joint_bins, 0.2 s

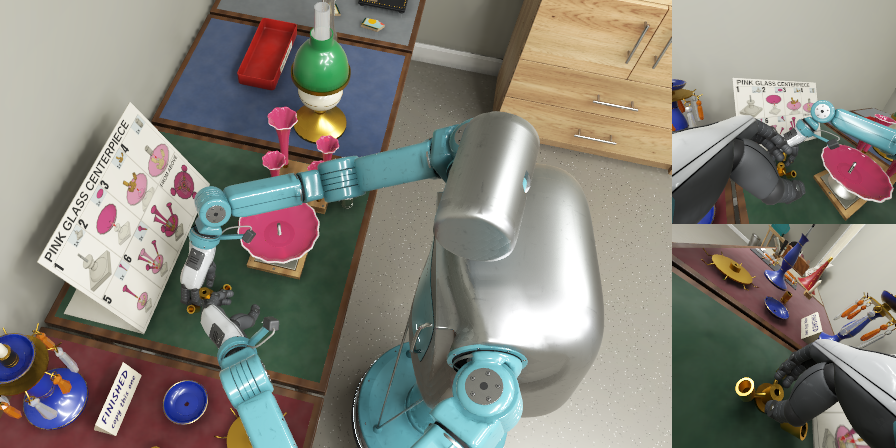R joints 63 6 -39 51 60 -68 -46, 616 -46 36, 0 0 -100, 39 92 0, 30, tips 15 24 124, 24 69 126, 6 69 125. L joints 78 52 -73 112 86 -37 55, 495 60 226, -23 -73 -65, -96 29 0, 40, tips 15 -19 125, 24 -74 126, 6 -75 125. Torso joints 287. Base. Camera 307 537 1308, 2 -53 -85, -100 -9 4

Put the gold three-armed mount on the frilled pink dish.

127 127 128 125 128 130 125 57 128 132 128 128 123 128 128 124 128 128 128 128 128 128 128 128 107 128 128 128 128 128 128 128 128 128 128 128 128 128
